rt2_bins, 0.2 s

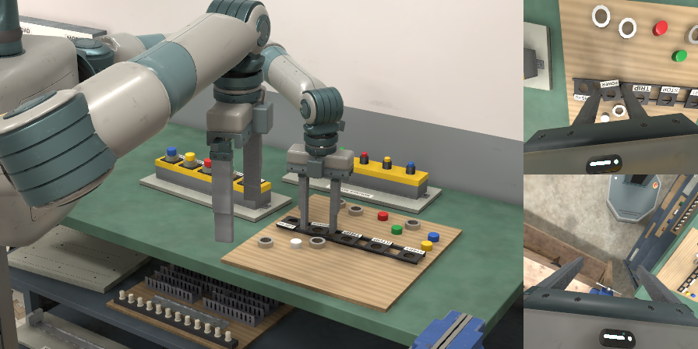R 495 -166 311, 0 0 -100, 0 100 0, 128. L 501 396 30, 0 0 -100, 100 -8 0, 50. Base. Camera 807 -1221 820, -24 89 -38, 97 25 0

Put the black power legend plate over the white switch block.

0 128 128 128 128 128 128 0 128 128 129 128 129 128 235 128 128 128
